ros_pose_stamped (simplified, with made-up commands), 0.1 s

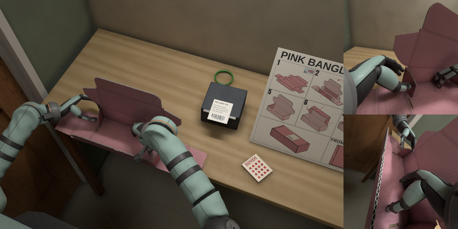R 504 -46 794, 1 1 -100, 51 86 2, 68, tips 13 -1 105, 18 80 105, 4 80 105. L 533 129 824, 14 -87 -48, -99 -9 -13, 33, tips 13 -17 105, 18 -63 105, 4 -61 106. Base. Camera 70 -379 1743, 49 26 -83, 40 -92 -5
right_pose: {position: {x: 0.5035, y: -0.0457, z: 0.7945}, orientation: {x: 0.265, y: 0.964, z: 0.007, w: 0.005}}
right_gripper: {position: 0.0681}
right_thumb: {thumb_x: 0.0128, thumb_y: -0.0010, thumb_z: 0.1046}
right_index: {index_x: 0.0176, index_y: 0.0797, index_z: 0.1053}
right_middle: {middle_x: 0.0035, middle_y: 0.0796, middle_z: 0.1054}
left_pose: {position: {x: 0.5335, y: 0.1292, z: 0.8242}, orientation: {x: 0.610, y: -0.605, z: 0.413, w: 0.302}}
left_gripper: {position: 0.0329}
left_thumb: {thumb_x: 0.0131, thumb_y: -0.0166, thumb_z: 0.1049}
left_index: {index_x: 0.0177, index_y: -0.0627, index_z: 0.1054}
left_middle: {middle_x: 0.0035, middle_y: -0.0615, middle_z: 0.1057}
base: {forward: 0.0000, left: 0.0000, turn_left: 0.000}

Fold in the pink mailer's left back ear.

right_pose: {position: {x: 0.5033, y: -0.0466, z: 0.7846}, orientation: {x: 0.266, y: 0.964, z: 0.000, w: 0.000}}
right_gripper: {position: 0.0663}
right_thumb: {thumb_x: 0.0130, thumb_y: 0.0023, thumb_z: 0.1045}
right_index: {index_x: 0.0175, index_y: 0.0793, index_z: 0.1052}
right_middle: {middle_x: 0.0026, middle_y: 0.0835, middle_z: 0.1065}
left_pose: {position: {x: 0.5430, y: 0.1748, z: 0.8205}, orientation: {x: 0.651, y: -0.570, z: 0.430, w: 0.257}}
left_gripper: {position: 0.0320}
left_thumb: {thumb_x: 0.0135, thumb_y: -0.0173, thumb_z: 0.1049}
left_index: {index_x: 0.0175, index_y: -0.0614, index_z: 0.1058}
left_middle: {middle_x: 0.0035, middle_y: -0.0614, middle_z: 0.1057}
base: {forward: 0.0001, left: 0.0001, turn_left: 0.000}
